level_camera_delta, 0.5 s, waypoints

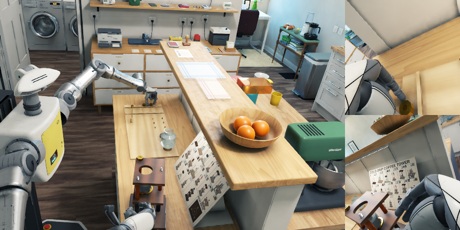R -57 798 722, -27 50 82, 95 0 31, 19, tips 16 33 134, 25 69 135, 6 68 135, -11 69 131. L -69 1061 1957, 0 100 0, -82 0 -58, 18, tips 15 -26 134, 17 -75 136, 7 -47 80, -11 -44 72. Base. Camera 1888, 4 50 86, 100 -8 0

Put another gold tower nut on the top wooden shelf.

R500500500500500500501t500500500i500500500m500500500r500500500 L500502500500500500489t501492501i500509500m500500500r500501499 B500500500
